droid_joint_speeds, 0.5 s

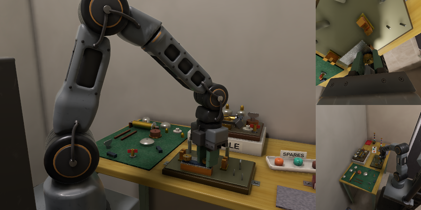R joints 42 10 123 0 47 166, 330 -241 927, 0 0 -100, -47 -88 0, 24. Torso joints 450. Base. Camera -324 -426 1261, 86 45 -25, 46 -89 -1

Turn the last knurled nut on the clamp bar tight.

[0.00, 0.00, 0.00, 0.01, 0.00, -0.35, 0.66, 0.000, 0.000, 0.000, 0.000]
